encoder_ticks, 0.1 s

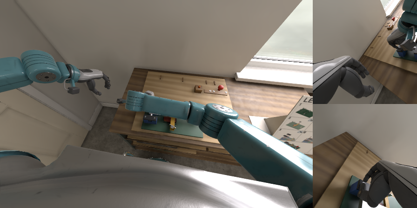R joints 60 -10 -86 81 16 -101 98, 431 110 80, 0 0 -100, 97 -24 0, 0, tips 18 35 107, 19 56 108, 7 45 63. L joints 100 88 -105 131 63 -48 33, 411 321 199, 0 0 -100, -94 34 0, 33, tips 15 -23 124, 23 -70 126, 7 -71 126. Torso joints 326. Base. Camera 130 12 587, 53 9 -85, 17 -99 0
2733,1930,1068,2967,2234,902,3163,0,18,35,107,19,56,108,7,45,63,3186,3046,852,3541,2765,1498,2422,33,15,-23,124,23,-70,126,7,-71,126,326,0,0,2048

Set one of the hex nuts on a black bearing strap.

2734,1931,1068,2970,2234,902,3162,0,18,35,106,19,56,109,7,45,63,3186,3046,852,3542,2765,1498,2423,33,15,-22,124,23,-70,126,7,-71,126,326,0,0,2048
